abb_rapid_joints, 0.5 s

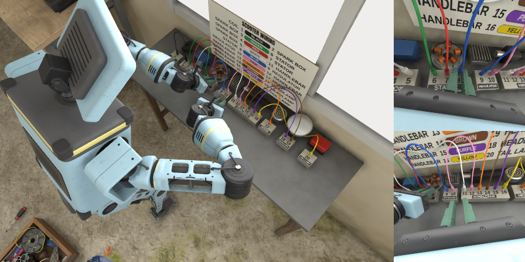R joints 110 56 -112 130 20 -61 88, 516 -205 123, 76 15 -63, 19 -98 1, 18. L joints 96 4 -102 82 24 -66 88, 602 -69 56, 76 -14 -64, -20 -98 -1, 10. Torso joints 449. Base. Camera 80 -636 1189, 23 35 -91, 70 -71 -10
T_ROB_R: MoveAbsJ [110.0,55.8,-111.5,129.5,20.3,-60.6,87.7], vmax, fine, tool0;
T_ROB_R: g_MoveTo 17.6;
T_ROB_L: MoveAbsJ [96.1,4.4,-101.6,82.1,23.6,-65.9,87.9], vmax, fine, tool0;
T_ROB_L: g_MoveTo 9.6;
Set_torso [449.5];
Set_base [0.0,0.0,0.0];

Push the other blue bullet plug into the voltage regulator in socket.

T_ROB_R: MoveAbsJ [110.1,55.7,-111.5,129.4,20.4,-60.4,87.6], vmax, fine, tool0;
T_ROB_L: MoveAbsJ [94.9,4.0,-102.0,80.5,22.8,-65.0,88.0], vmax, fine, tool0;
T_ROB_L: g_MoveTo 0.2;
Set_base [0.0,-0.2,0.0];
